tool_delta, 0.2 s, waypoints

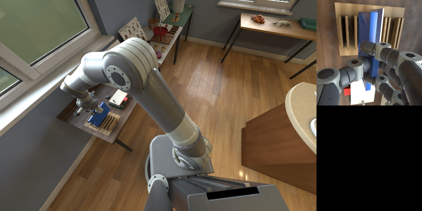R -433 642 346, -19 98 8, -91 -20 35, 5, tips 0 -9 174, 30 -5 172, 0 20 180, -30 1 174. Base. Camera 1604, 0 86 51, 100 0 0

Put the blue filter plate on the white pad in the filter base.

R487503478485500500495t500521488i500499500m500472489r500499500 B500500500
